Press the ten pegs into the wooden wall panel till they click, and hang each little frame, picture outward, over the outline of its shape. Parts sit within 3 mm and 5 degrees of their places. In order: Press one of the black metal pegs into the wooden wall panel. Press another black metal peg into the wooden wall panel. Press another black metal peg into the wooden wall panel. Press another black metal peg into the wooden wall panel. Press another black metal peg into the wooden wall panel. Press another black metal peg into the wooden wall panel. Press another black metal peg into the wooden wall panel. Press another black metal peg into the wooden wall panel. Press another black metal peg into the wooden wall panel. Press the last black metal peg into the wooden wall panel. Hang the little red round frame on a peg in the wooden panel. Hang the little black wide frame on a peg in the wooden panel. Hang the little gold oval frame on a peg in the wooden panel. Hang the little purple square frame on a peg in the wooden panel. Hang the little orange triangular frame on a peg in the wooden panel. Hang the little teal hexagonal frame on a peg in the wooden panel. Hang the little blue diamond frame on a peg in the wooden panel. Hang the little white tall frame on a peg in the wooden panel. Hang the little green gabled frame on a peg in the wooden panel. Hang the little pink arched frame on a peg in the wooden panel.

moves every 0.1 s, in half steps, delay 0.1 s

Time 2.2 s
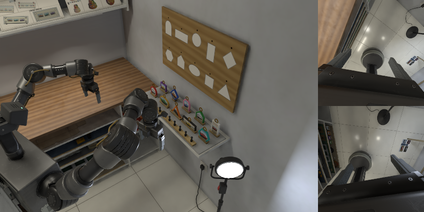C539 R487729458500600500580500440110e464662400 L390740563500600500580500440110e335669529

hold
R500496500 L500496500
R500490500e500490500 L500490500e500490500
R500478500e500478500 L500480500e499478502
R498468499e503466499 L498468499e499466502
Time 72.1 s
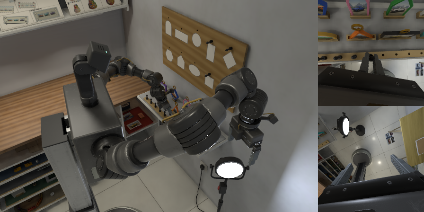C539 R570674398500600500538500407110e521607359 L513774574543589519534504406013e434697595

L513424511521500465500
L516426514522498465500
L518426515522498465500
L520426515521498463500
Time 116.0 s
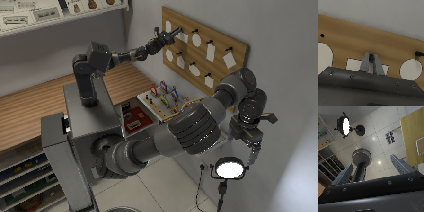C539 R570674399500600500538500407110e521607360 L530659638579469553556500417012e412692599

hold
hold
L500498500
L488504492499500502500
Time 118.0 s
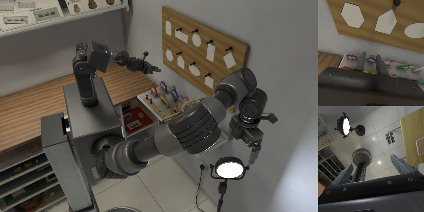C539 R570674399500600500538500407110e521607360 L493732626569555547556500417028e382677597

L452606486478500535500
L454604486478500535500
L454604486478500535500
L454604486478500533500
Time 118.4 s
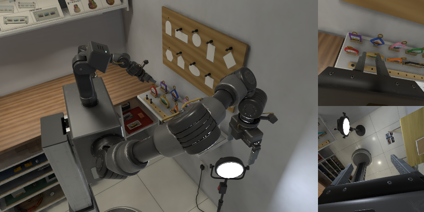C539 R570674399500600500538500407110e521607360 L482756622552578534556500417028e385681597

L456604487478500533500e532532505
L465602492478500533500
L480594497481500531500
R501500498 L492584499482500528500
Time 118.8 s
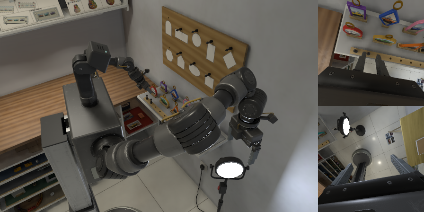C539 R570674399500600500538500407110e521607360 L476774621535591523556500417028e394690598

L501560503487500521500
L503536503494500513500
L502514501498500506500
hold
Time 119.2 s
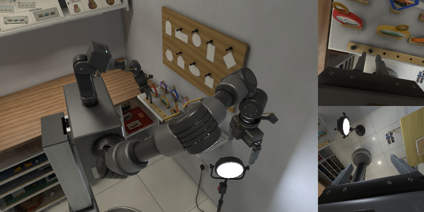C539 R570674399500600500538500407110e521607360 L476783621526595517556500417028e402696598

hold
hold
hold
hold
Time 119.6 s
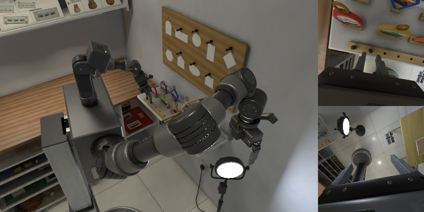C539 R570674398500600500538500407110e521607360 L476783621526595517556500417028e402696598

hold
L505524504500500500496
L512548508
L514556509
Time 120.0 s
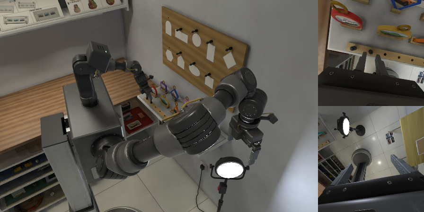C539 R570674398500600500538500407110e521607360 L478789622526595517556500417024e404699597

L511546510
L506528506
hold
hold
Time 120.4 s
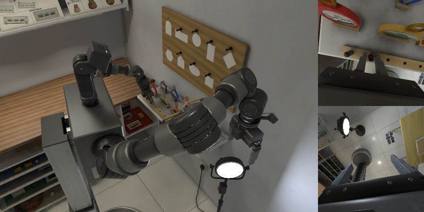C539 R570674399500600500538500407110e521607360 L479794624525595517556500417024e407702596

L499498497500498500476
L500498500
L502500501500500500500
hold
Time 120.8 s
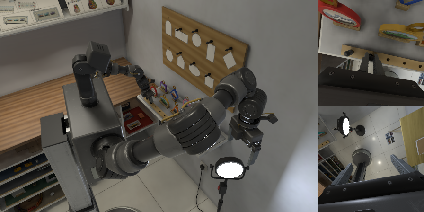C539 R570674398500600500538500407110e521607360 L479794623525595517556500417013e407702596

hold
hold
L503470499501500498500
L503440499502500494500
L501414503509500486500
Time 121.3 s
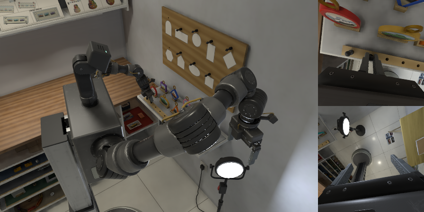C539 R570674399500600500538500407110e521607360 L479788623527595518556500417013e405700597

L503408503517500476500
L506410506521502469500
L509418510522502465500
L512422515522500465500
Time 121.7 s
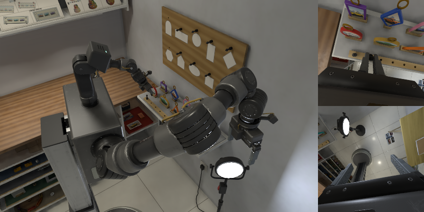C539 R570674398500600500538500407110e521607360 L480770625544585530556500417013e391689598

L513426517521500465500
L514426520522500465500
L516426522522500465500
L516426527522500465500
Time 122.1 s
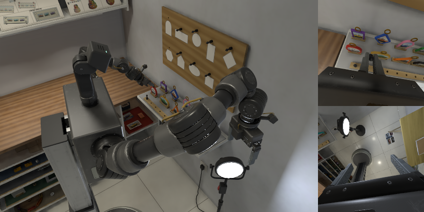C539 R570674398500600500538500407110e521607360 L483755629562566542556500417013e383681597

L517428529523502463500
L519428532523502463500
L519428536525500464500
L521430539524500466500
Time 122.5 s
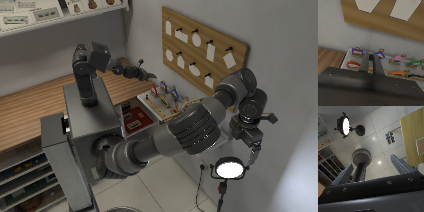C539 R570674398500600500538500407110e521607360 L487740635576541550555500417013e380678596

L521432539522500465500
R500500500 L522432541523500463500
L521432543523498463500
L521432543525498464500
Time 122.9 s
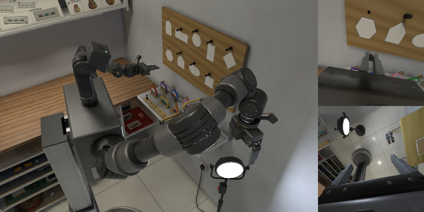C539 R570674398500600500538500407110e521607360 L491726644582513555555500417013e382683596

L521432543524500466500
L519434543522500465500e535542503
L521434543522500465500e544548502
L536436548522500467500
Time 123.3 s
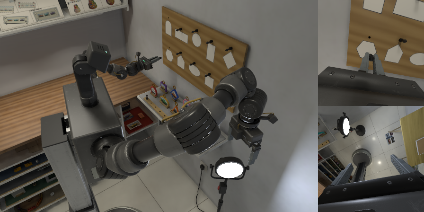C539 R570674398500600500538500407110e521607360 L496711654582481554555500417013e388691597

R501500498 L548448550518500472500
L550468545510500482500
L540486533
R500500500 L521496518501498498500
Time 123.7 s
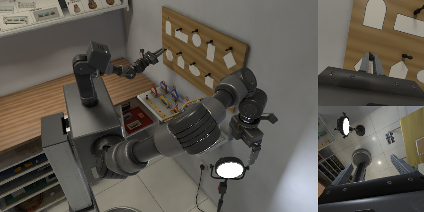C539 R570675399500600500538500407110e521607360 L505706662579469552555500417013e401702596

L507498504
hold
hold
hold
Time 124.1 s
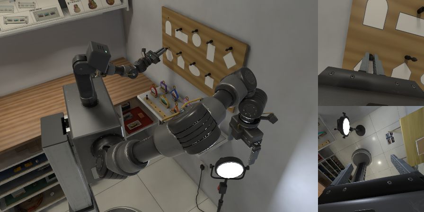C539 R570674398500600500538500407110e521607360 L505705663579469553556500417013e402702596

hold
hold
hold
hold
hold
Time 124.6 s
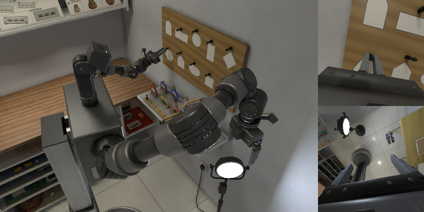C539 R570674399500600500538500407110e521607360 L506705663579469553556500417013e402702596

hold
L503500503
L509498505
L511498506
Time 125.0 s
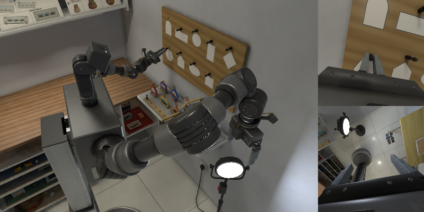C539 R570674399500600500538500407110e521607360 L506705663579469553556500417013e403703596

L511500506
L511500506
L510500508
L508500507
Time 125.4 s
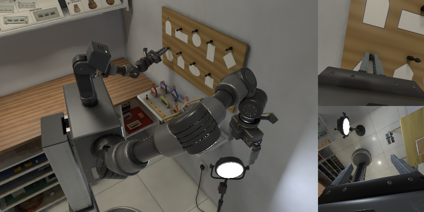C539 R570674399500600500538500407110e521607360 L509705665579469553556500417013e405704596

L509500505
L511502506
R500500500 L516502508
L518504508
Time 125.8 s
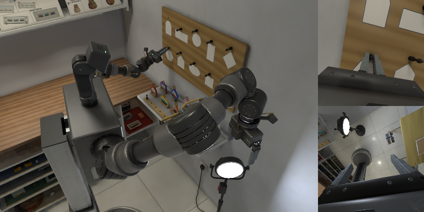C539 R569674398500600500538500407110e521607360 L510705665579468553556500417013e408705596

L518504508
L520504509
L523506512
L523506512
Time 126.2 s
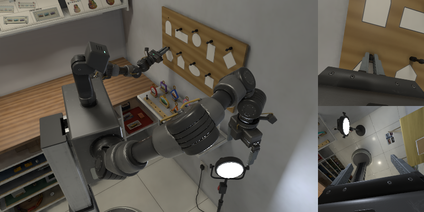C539 R569674398500600500538500407110e521607360 L511706666578468553556500417013e410706595

L524506510
L506504502 B500500500
hold
hold
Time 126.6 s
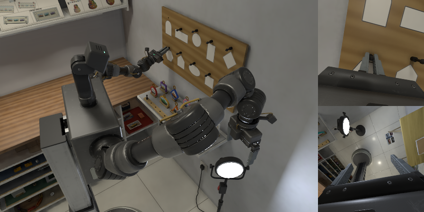C539 R570674399500600500538500407110e521607360 L511706666578468553556500417013e409706595

hold
hold
hold
L501500498
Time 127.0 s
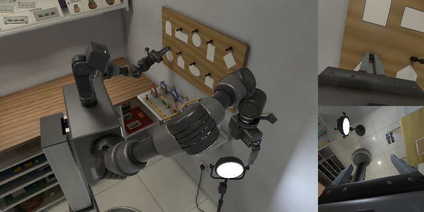C539 R569674398500600500538500407110e521607360 L511706666579468553556500417013e409706595

L496498494
L494496494
hold
hold
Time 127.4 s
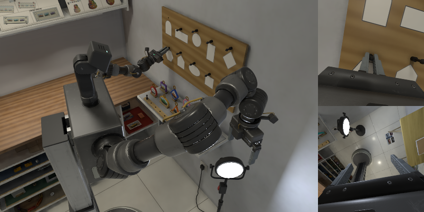C539 R570674399500600500538500407110e521607360 L511706666579469553556500417013e408705596

hold
hold
L497496497500500500500
L497496497
hold
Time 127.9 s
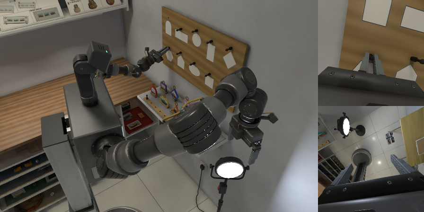C539 R570674399500600500538500407110e521607360 L511706666579470554556500417013e408705596

hold
L499498497500500500500
hold
hold
hold
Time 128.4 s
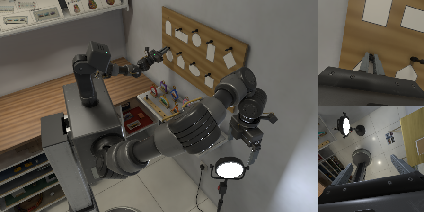C539 R570674399500600500538500407110e521607360 L511706666579470554556500417013e408705596

L500498500
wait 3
L501498498500500500515
hold
hold
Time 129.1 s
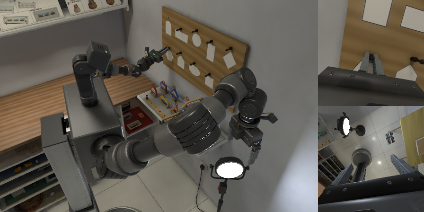C539 R570674399500600500538500407110e521607360 L511706666579470554556500417013e408705596

hold
L496502499
L474506485
L448514467499502502500
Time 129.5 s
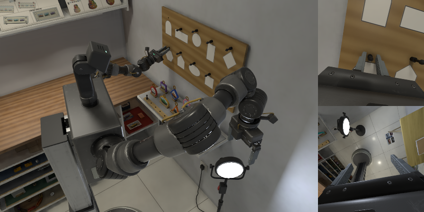C539 R570675399500600500538500407110e521607360 L509706665579470554556500417028e406704596

L436534457494502513500
L440554458486500523500
L451564464480500529500
L464566471478502533500
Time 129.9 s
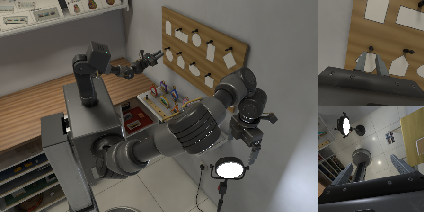C539 R569674399500600500538500407110e521607360 L498714658581482555556500417028e391696596

L470566475478502533500
L469568474478500533500
L467566474478500533500
L464564475478500533500
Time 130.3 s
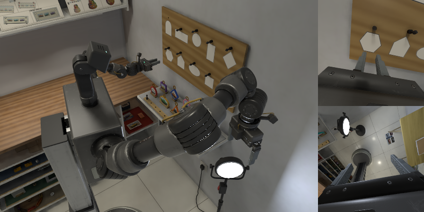C539 R570674399500600500538500407110e521607360 L492727652583509555556500417028e383686597

L464564475478500533500
L463566473478500535500
L465566471478502535500
L465564473478502533500
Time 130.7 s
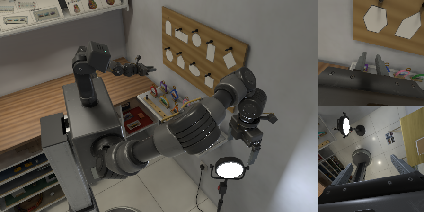C539 R570674399500600500538500407110e521607360 L484742646576540551556500417028e380679596

L463564473478500533500
L461564472478500533500
L461564472478500533500
L461564472478500533500
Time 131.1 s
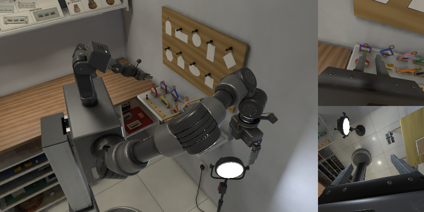C539 R570674399500600500538500407110e521607360 L477754641567560544556500417028e379677596

L465562471478500533500
L467562474478500535500
L470564477478500535500
L478564484478500533500
